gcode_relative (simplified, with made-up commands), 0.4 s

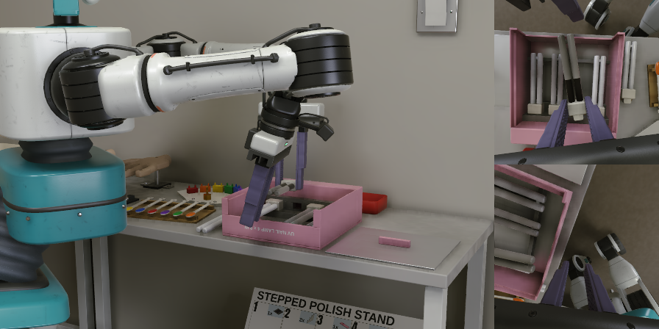R 367 -96 64, -21 20 -96, -70 -71 0, 30. L 517 19 88, -7 -7 -100, -70 71 0, 32. Base. Camera -234 -1244 416, 45 87 -19, 89 -46 -1

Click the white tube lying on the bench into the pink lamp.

T1 G91 G1 X-28.2 Y43.7 Z13.4 A-2.6 B-2.7 C15.4 S30.1
T2 G91 G1 X5.1 Y5.1 Z21.4 A-5.1 B4.9 C13.8 S0.0
